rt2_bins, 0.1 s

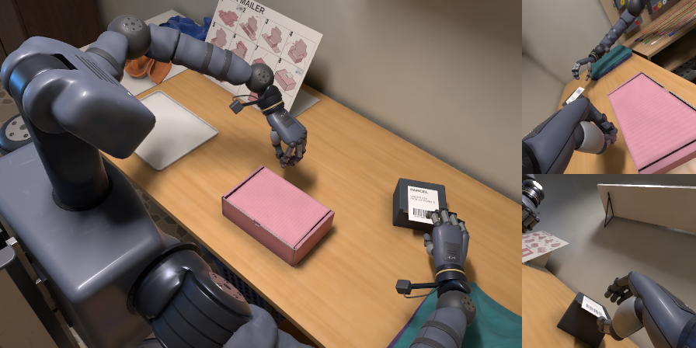R 671 -308 892, 63 52 -57, 48 32 82, 35, tips 15 22 124, 21 72 125, 4 71 125, -12 71 122, -27 74 109. L 567 60 907, -6 -9 -99, -6 99 -8, 0, tips 14 -40 124, 21 -49 125, 4 -53 125, -12 -51 122, -27 -53 109. Base. Camera -92 -463 1752, 51 46 -73, 70 -71 4

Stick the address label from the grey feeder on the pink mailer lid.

0 131 130 121 128 128 128 178 128 129 128 128 127 128 128 126 128 128 126 128 128 127 128 128 128 128 128 128 128 255 128 128 128 128 128 128 128 128 128 128 128 128 128 128 128 128 128 128
